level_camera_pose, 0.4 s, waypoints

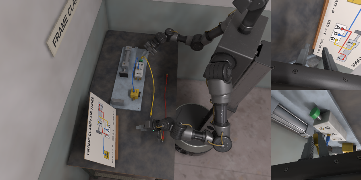R 68 1271 1115, -64 71 -29, 70 39 -59, 13. L 36 1251 481, -74 66 12, -67 -74 -5, 34. Base. Camera 1389, 0 85 53, 100 0 0
R517818529436571471570539441013 L509813370426566512433426495034 B500500500

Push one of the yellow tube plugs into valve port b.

R512820523450570449573503432000 L509813370426567512433426495034
